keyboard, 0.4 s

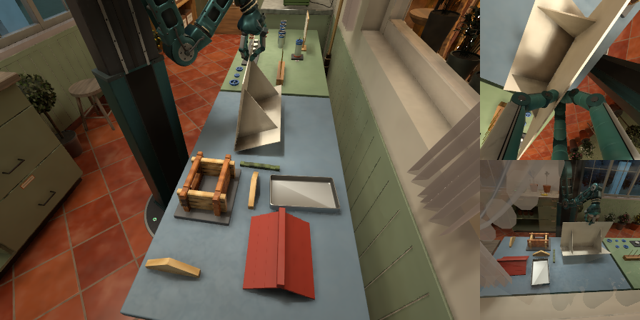R 22 362 897, -11 99 2, -99 -11 13, 0, tips 0 -11 149, 6 3 147, -6 3 147. Base. Camera 666, -2 71 70, 100 3 0

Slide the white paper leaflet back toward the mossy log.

> d33 s16 q2 z11
